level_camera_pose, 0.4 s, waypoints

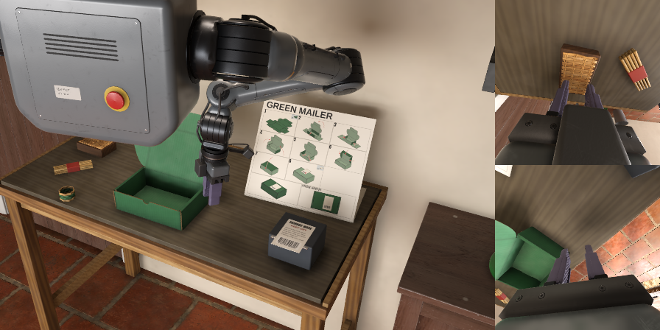R -80 780 1125, -8 100 4, 41 7 -91, 30. L -510 834 1584, -19 98 9, -48 -1 -88, 34. Base. Camera 927, 1 52 85, 100 -2 0
R480695531492600504541507409030 L372709646481598509452499412034 B500500500

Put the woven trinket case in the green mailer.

L372723647481598509451499413094
